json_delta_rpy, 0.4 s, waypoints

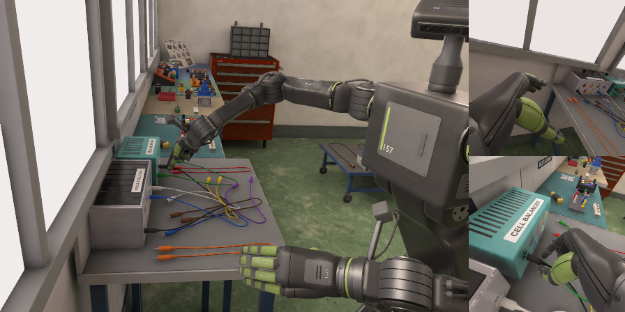R 545 -551 82, 44 -13 -89, -26 -96 1, 7, tips 15 31 124, 19 62 126, 7 45 63, -10 43 56, -22 42 51. L 525 161 191, -2 -85 -53, -96 17 -24, 96, tips 15 12 123, 21 -106 124, 4 -106 125, -13 -107 122, -28 -104 102. Base. Camera 833 653 602, -37 -85 -36, -92 38 6

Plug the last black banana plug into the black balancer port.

{"right": {"position": {"x": 0.6, "y": 0.8, "z": -1.2}, "rotation": {"roll": 0.0, "pitch": 0.1, "yaw": -0.1}, "grip": 0.05, "thumb": {"thumb_x": 0.0, "thumb_y": 3.4, "thumb_z": -0.1}, "index": {"index_x": -3.2, "index_y": -2.9, "index_z": -1.1}, "middle": {"middle_x": 0.0, "middle_y": -0.9, "middle_z": 10.8}, "ring": {"ring_x": 0.1, "ring_y": -2.6, "ring_z": 8.9}, "little": {"little_x": 0.7, "little_y": -2.8, "little_z": 6.8}}, "left": {"position": {"x": 1.2, "y": 0.1, "z": -0.7}, "rotation": {"roll": 0.0, "pitch": 0.1, "yaw": 0.0}}, "base": {"forward": -0.1, "left": 0.1, "turn_left": 0.0}}
